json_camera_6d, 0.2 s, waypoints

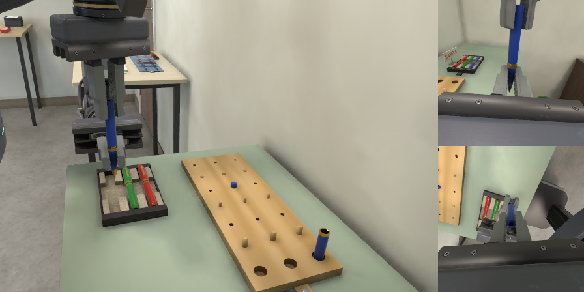R -154 -53 462, -6 90 43, -71 26 -65, 13. L -158 19 494, 35 42 -83, -93 10 -35, 10. Base. Camera 374, 6 -90 -43
{"right": {"position": [-0.154, -0.053, 0.462], "rotation": [0.701, 0.344, -0.624, -0.710, 0.261, -0.654], "gripper": 0.013}, "left": {"position": [-0.158, 0.019, 0.494], "rotation": [0.061, -0.901, -0.429, -0.933, 0.102, -0.345], "gripper": 0.010}, "base": [0.000, 0.000, 0.000]}

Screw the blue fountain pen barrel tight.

{"right": {"position": [-0.154, -0.053, 0.463], "rotation": [0.269, 0.428, -0.863, -0.961, 0.060, -0.270], "gripper": 0.009}, "left": {"position": [-0.158, 0.019, 0.494], "rotation": [0.057, -0.901, -0.431, -0.933, 0.105, -0.343], "gripper": 0.000}, "base": [0.000, 0.000, 0.000]}
